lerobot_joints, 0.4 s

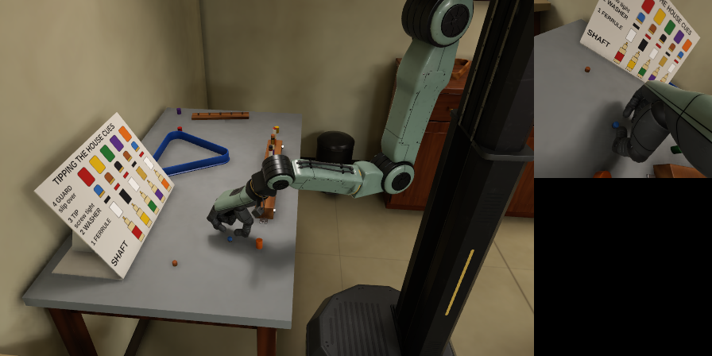R joints -23 -1 109 -25 -78 39, 547 122 22, 3 -1 -100, 95 -30 3, 11, tips 22 35 129, 23 78 131, 7 52 89, -14 49 79. Torso joints 693. Base. Camera 389 950 767, 6 -83 -55, -100 -7 1
{"j1.pos": -23.0, "j2.pos": -1.0, "j3.pos": 108.8, "j4.pos": -24.7, "j5.pos": -77.7, "j6.pos": 39.0, "grip.pos": 10, "thumb_x.pos": 21.7, "thumb_y.pos": 34.8, "thumb_z.pos": 129.1, "index_x.pos": 23.2, "index_y.pos": 78.3, "index_z.pos": 130.6, "middle_x.pos": 7.5, "middle_y.pos": 52.1, "middle_z.pos": 89.3, "ring_x.pos": -13.5, "ring_y.pos": 48.6, "ring_z.pos": 79.5, "t1.pos": 692.9, "forward.pos": 0.0, "left.pos": 0.0, "turn_left.pos": 0.0}

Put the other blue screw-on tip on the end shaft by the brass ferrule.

{"j1.pos": -22.9, "j2.pos": -1.2, "j3.pos": 108.6, "j4.pos": -24.7, "j5.pos": -77.1, "j6.pos": 39.3, "grip.pos": 10, "thumb_x.pos": 21.7, "thumb_y.pos": 34.8, "thumb_z.pos": 129.1, "index_x.pos": 23.3, "index_y.pos": 78.1, "index_z.pos": 129.9, "middle_x.pos": 7.4, "middle_y.pos": 52.1, "middle_z.pos": 89.4, "ring_x.pos": -13.5, "ring_y.pos": 48.6, "ring_z.pos": 79.6, "t1.pos": 692.9, "forward.pos": 0.0, "left.pos": 0.0, "turn_left.pos": 0.0}
